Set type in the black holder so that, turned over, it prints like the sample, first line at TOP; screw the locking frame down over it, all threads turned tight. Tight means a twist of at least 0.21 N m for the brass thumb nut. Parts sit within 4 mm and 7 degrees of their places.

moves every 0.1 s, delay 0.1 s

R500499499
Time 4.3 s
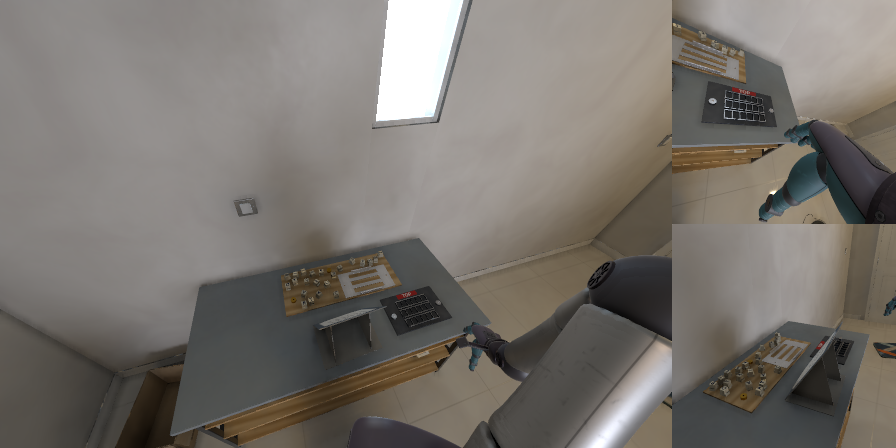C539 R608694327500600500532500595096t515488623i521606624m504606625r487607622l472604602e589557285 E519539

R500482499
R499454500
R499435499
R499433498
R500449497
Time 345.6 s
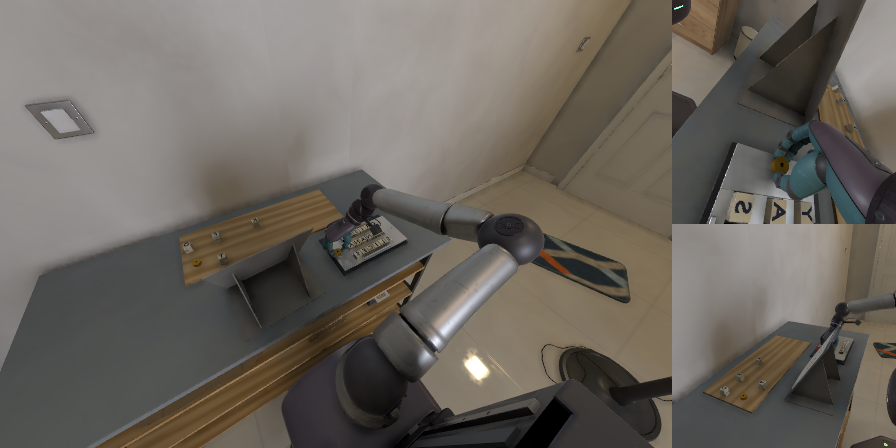C544 R501655374500600499401500487017t511530624i525560625m506563625r490540561l479539555e581576317 E469544

R499501500501546500500
R500501501501541500500t511532486m499483492r500501497l500501498
R500501501501537500500
R501501502500534500500t514533486l500501498
R501500502501532500500t515532487r499501498
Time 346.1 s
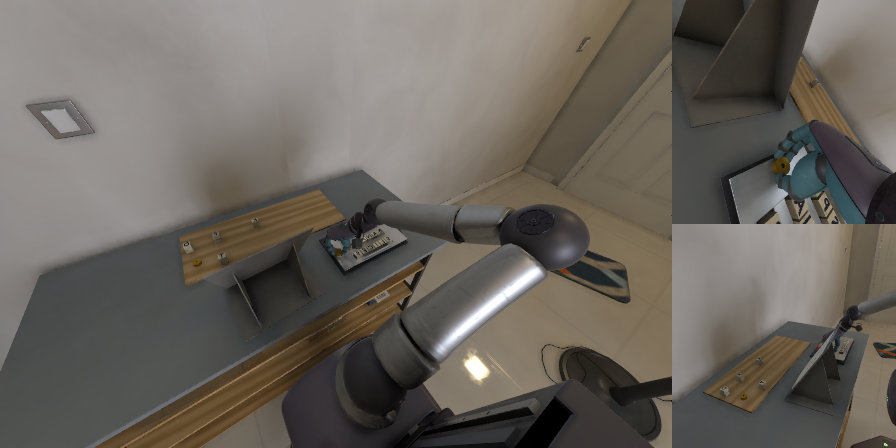C544 R501655374500600499410501543016t506530623i524558624m505563625r491541558l479540552e574560306 E469544

R501500502501530500500t518532487l500501499
R501500502501529500500
R501500502500527500500t519533486r500502499l500501499
R502500502500526500500
R502500503500523500500t521533485
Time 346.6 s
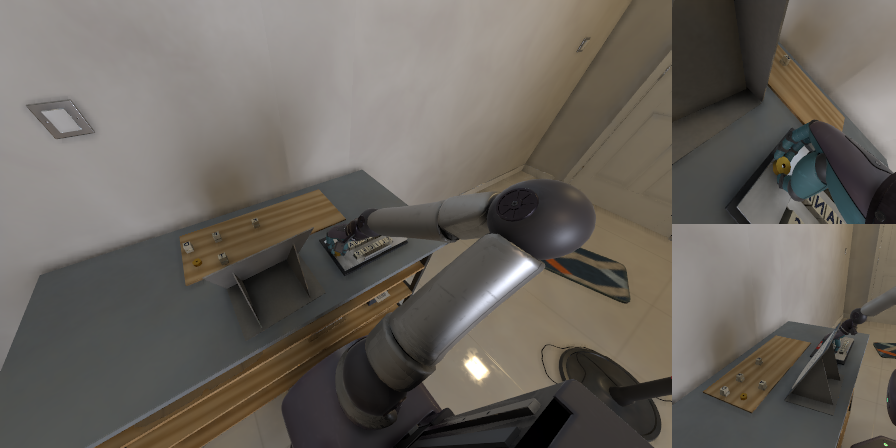C544 R501655375500600500433500574016t506530623i524559625m505563625r490543556l478542551e558546301 E469544

R502500502500520500500
R501500500500515500500t521533486i496484494
R500500499500510500500t521533485i496483493m501486493
R500500499500506499500
hold
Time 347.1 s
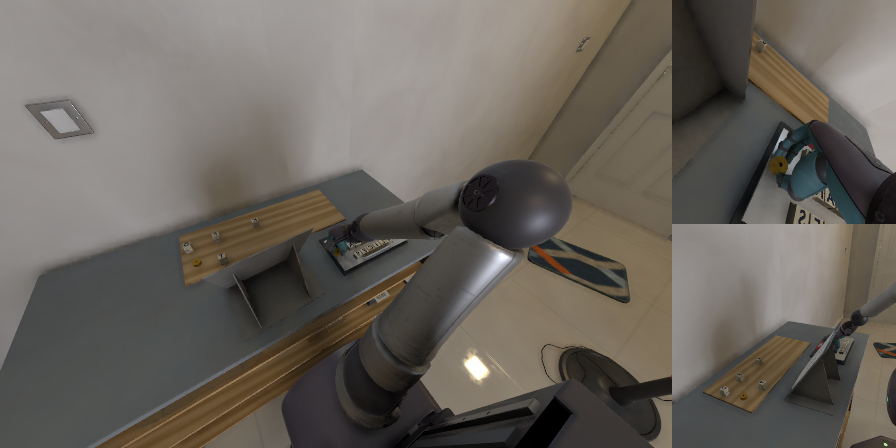C544 R501655375499600500448500586016t508530623i525561625m506561624r490543556l478542551e547540299 E469544

R499500498500502499500t522533485i496481493
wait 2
Ri495480492
Rt512518495i497490497m499493497
Rt499500500i499500500m499500500
R499500498t500498500i500502500m500503500
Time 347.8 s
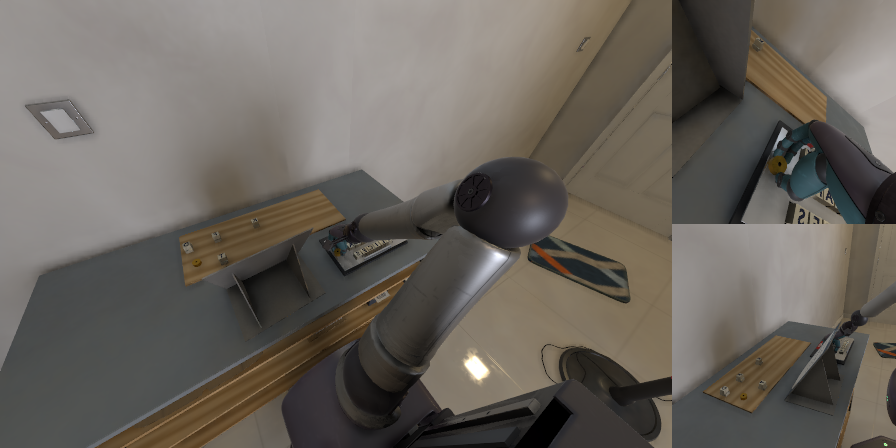C544 R501655375500600501449499586017t508529623i526561625m506561624r490543556l478542551e546540299 E469544

R499499498t501496500i500505500m501505500
R500500498499492500500t504491500i501512500m501511500r500499502l500499501
R500500498499476500500t507491501i499512500m501512501r500496504l501498505
R501499499500461500500t506495501i498511500m500509501r500499505l500499504
R502499500500452501500t504499501i498508500m500502501r500499503l501498504
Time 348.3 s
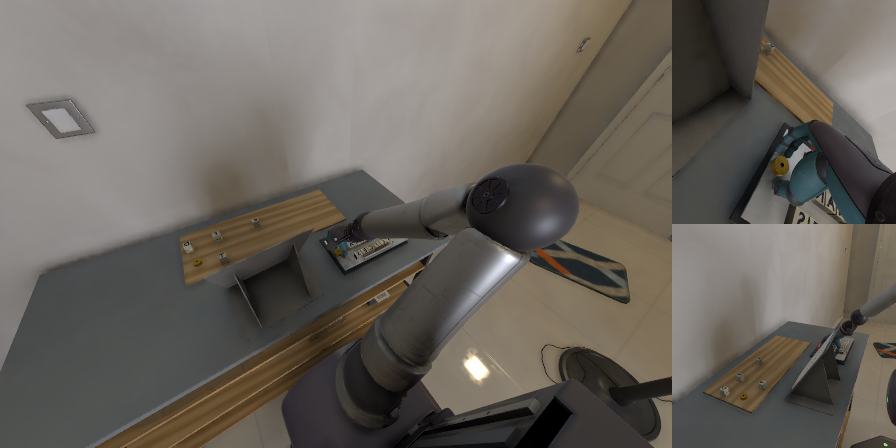C544 R501655375501600499432501574039t513520624i525573625m507574625r490540559l478540554e558546301 E469544

R502499500501458501500t502502500i498504500m499499500r500501505l500499504
R502499501501474501500i499498500l501499504
Ri500496500
R500499499500497500500i501496500r500500502
Rl500500501
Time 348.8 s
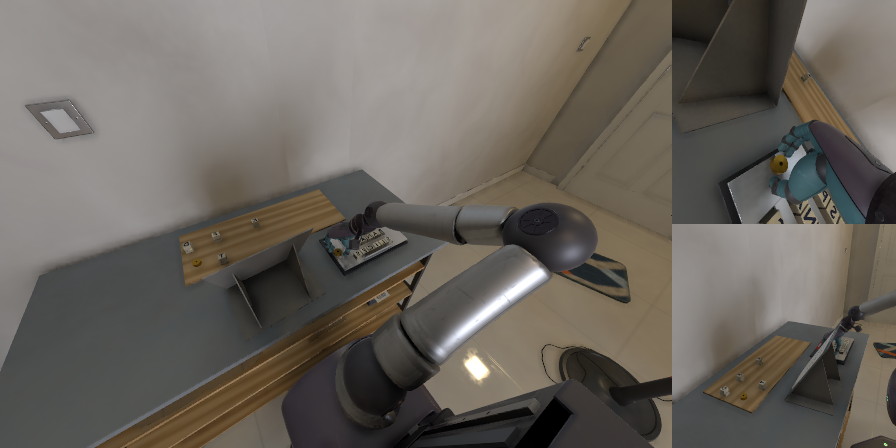C544 R501655375500600500410500544037t515521624i524574625m506573625r490541565l479539559e575560305 E469544

Rr500499501
Rt500504500i500496500m500496500r500499501
R499500500i500496500
R498501499t500504500i500495500m500496500
Rt500504500i500496500m500496500
R499501499i500496500m500496500
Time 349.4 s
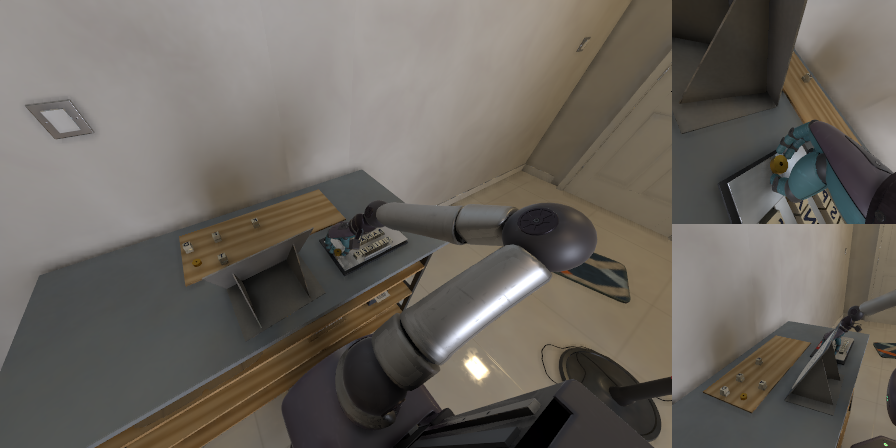C544 R501655375500600500410500544028t515525624i524568625m506569625r490540566l479539560e575560305 E469544

R499501499500501500500t500504500i500496500m500496500
R500501500500502500500t500504500i500495500m500496500
R500501499500503500500t500505500i500495500m500495500
R500501499500503500500t500502500i499499500m501500500
R500501499500506500500t501514496i498494498m500495498r500500499l500500499
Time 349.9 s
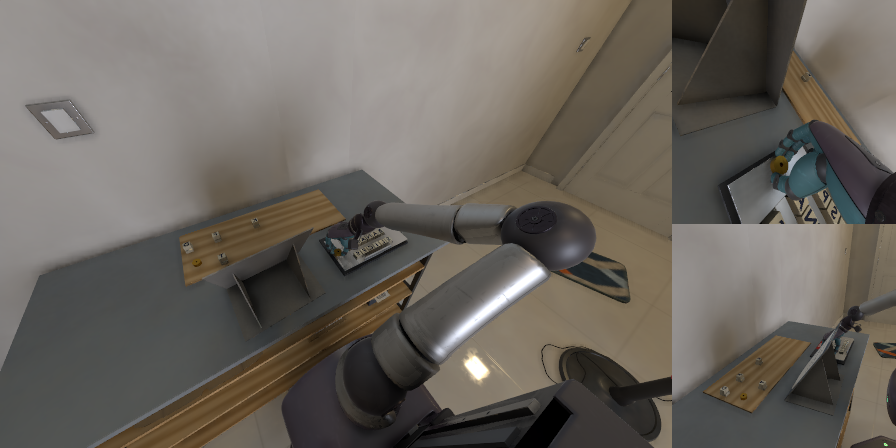C544 R501655375500600500411500546022t515527625i525564626m506564626r490540566l479539560e574559305 E469544

R500502499500510500500t503526491i498488496m500489495r500500497l501500497
R500501499500515500500t505533486i498484494m499485493
R499501500500520500500m499485493r500500497
R499501500500522500500t506533487i497483494m499483493r500500497l501500497
R499501500500523500500t508533487
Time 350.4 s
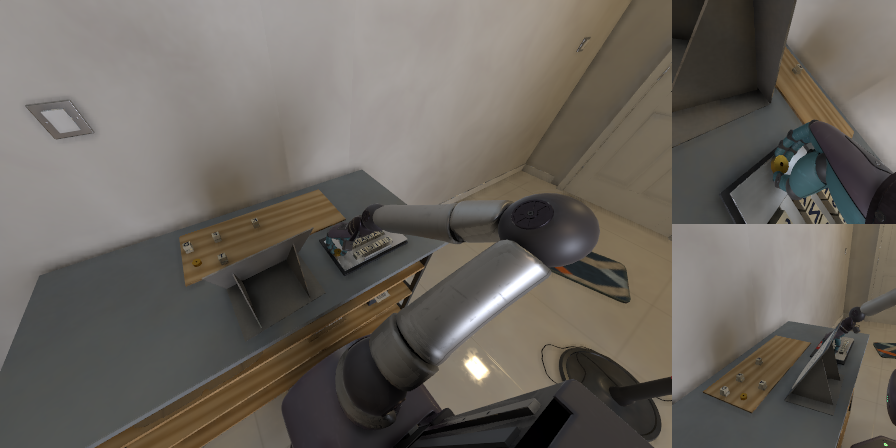C544 R501655375500600499421500561018t511530624i525562625m506563625r490540563l479539557e565551302 E469544

R499501500500522500500t510533486r500500497
R500501500501521500500r500500497l500500498
R501501500501519500500t514534486i497486495m498483492
R501500500500516500500
R501500501500512500500t518534486r499501498l500501499
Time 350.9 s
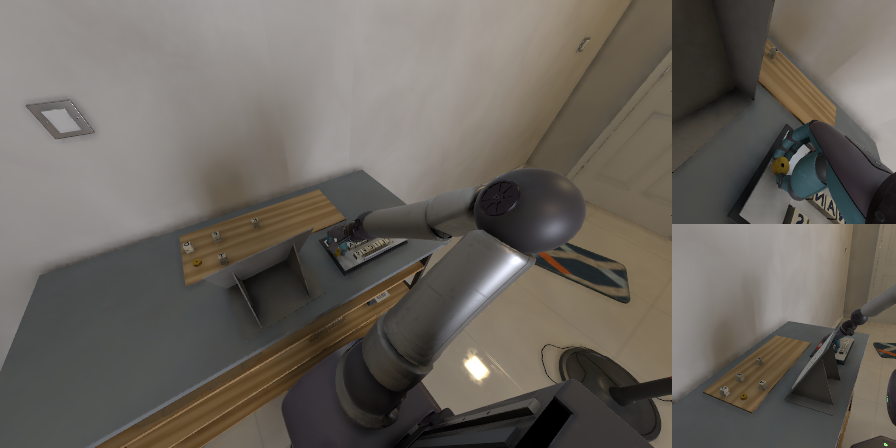C544 R501655375500600500441500581016t506530623i525559625m506563625r491540559l479539553e551542300 E469544

R501500501500509500500
Rt519534485l500501499
hold
Rt520534485i495486494m501485493r500502499l500501499
hold
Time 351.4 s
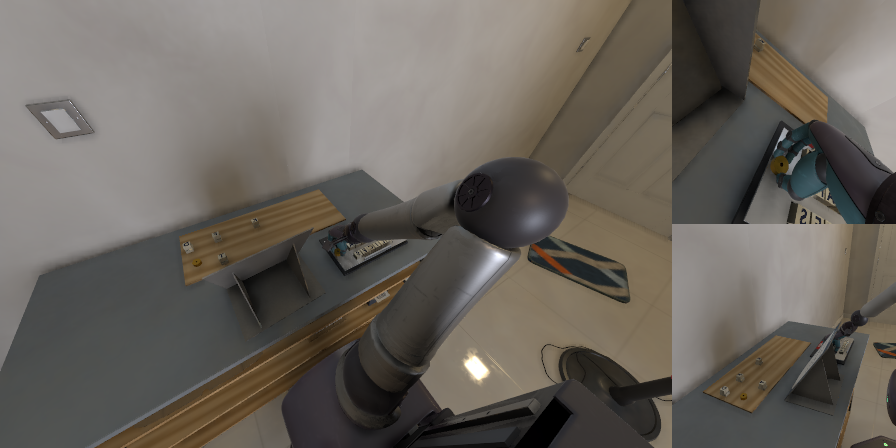C544 R501655375500600500449500586016t507530623i526560625m504562625r490541557l479540552e546540299 E469544

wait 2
Rt510518495i498491497m500492497
R500500500t499500500i500499500m500499500
R500499500t499498500i500502500m500502500
R500499500500498500500t500496500i500504500m500504500
R500500498499484500500t503491500i500510500m500511500r500499502l500499501
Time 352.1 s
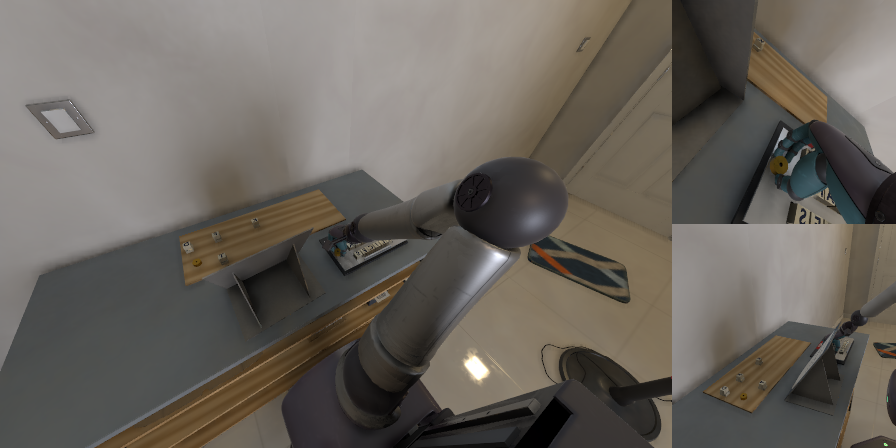C544 R501655375500600500449500586021t508527624i525563625m505563625r490542556l478541551e546540299 E469544

R500500498499468500500t506491500i499510500m501512500r500499504l501497503
R502499499500456500500t505495500i499507500m501506500l501499505
R503499500501454501500t504499500i499505500r500499506l500499504
R502499500501466501500t502502500l500499503
Ri499500500m500499500r500499505l500500502
